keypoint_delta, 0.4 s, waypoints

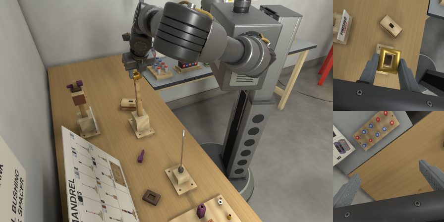R -142 282 1312, 0 100 0, 5 0 -100, 110. L -125 420 766, -21 88 42, 90 0 44, 36. Base. Camera 724, 0 63 78, 100 0 0

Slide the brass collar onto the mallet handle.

L500567500490500496508500505 B500500500
